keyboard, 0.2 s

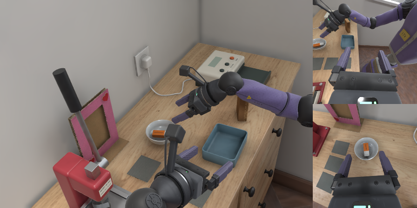R 12 607 725, -79 59 16, 19 0 98, 68. L 61 476 416, 65 24 73, 76 -8 -65, 68. Camera 727, -5 62 78, 100 9 0

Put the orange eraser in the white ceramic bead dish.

R> d14 r16 s3
